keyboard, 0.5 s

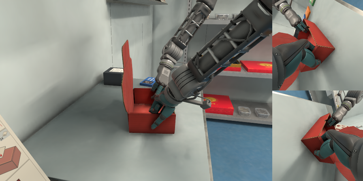R 80 358 866, -48 88 6, -3 5 -100, 5, tips 15 39 123, 23 59 124, 6 58 122, -11 44 56. L 61 362 630, -49 87 -8, -2 -10 -100, 3, tips 14 -39 123, 23 -57 123, 6 -57 122, -10 -44 55. Base. Camera 1254, 0 35 94, 100 0 0

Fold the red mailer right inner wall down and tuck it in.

R> a1 f4 x5 thumb -2 -9 7 index 0 4 3 middle 0 4 2 L> x3
